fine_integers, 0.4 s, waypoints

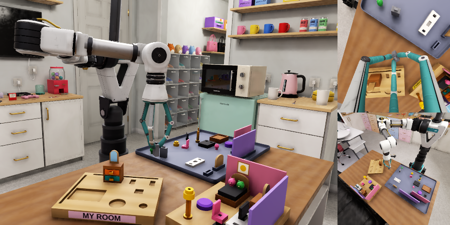R 558 -254 101, 0 1 -100, 100 2 0, 14, tips 0 -11 200, 17 8 200, -8 5 199. Base. Camera 1124 -841 374, -64 74 -20, 75 66 3
55779,-25385,10062,-21981,-22360,-26,1380,0,-1117,20047,1687,846,20003,-833,527,19932,0,0,0

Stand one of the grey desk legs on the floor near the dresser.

58681,-36050,10050,-25549,-18280,53,0,0,-979,19976,1182,576,19871,-524,549,19857,3,-20,0
